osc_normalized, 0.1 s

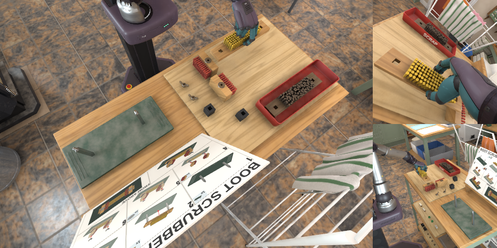R 458 261 103, 0 -1 -100, 100 0 0, 44, tips 15 17 124, 23 76 125, 6 76 126, -10 41 57, -22 41 51. Base. Camera 783 -242 660, -26 19 -95, 57 82 1

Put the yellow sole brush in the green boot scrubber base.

[0.040, -0.142, 0.028, 0.000, 0.000, 0.000, 0.39, 0.000, 0.000, 0.000, 0.000, 0.000, 0.000, 0.000, 0.000, 0.000, 0.000, 0.000, 0.000, 0.000, 0.000, 0.000, 0.000, 0.000, 0.000]
